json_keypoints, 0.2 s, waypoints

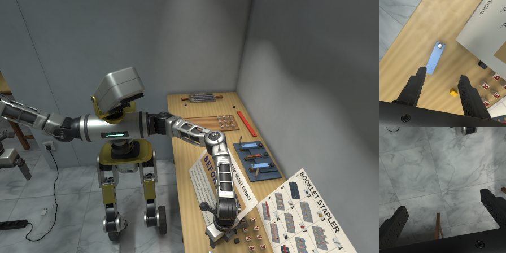R 318 -341 328, 0 0 -100, 0 100 0, 110. L 552 388 153, -1 0 -100, -45 89 0, 49. Base. Camera 932 192 1009, -77 14 -63, 15 99 4
{"right": {"points": [317.6, -340.7, 448.4, 317.7, -405.7, 328.4, 317.6, -275.7, 328.4]}, "left": {"points": [552.8, 387.5, 272.8, 536.4, 418.7, 152.9, 567.7, 356.8, 152.6]}, "base": [0.0, 0.0, 0.000]}

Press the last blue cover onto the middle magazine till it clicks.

{"right": {"points": [317.7, -340.9, 448.3, 317.7, -405.8, 328.3, 317.6, -275.8, 328.3]}, "left": {"points": [561.2, 376.5, 236.7, 549.9, 409.0, 116.7, 574.0, 343.9, 116.8]}}
